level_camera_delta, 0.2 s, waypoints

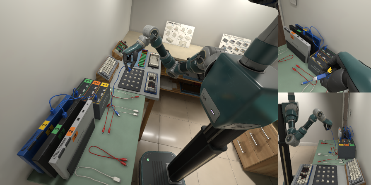R 9 398 619, 4 93 -38, -98 -4 -19, 0, tips 11 38 124, 22 56 126, 6 45 62, -10 43 56, -22 42 51. Base. Camera 716, 11 68 73, 99 -16 0

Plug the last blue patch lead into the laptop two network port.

R504447510513493502500t508517494i498482492m500500500r500500500l500500500 B500500500
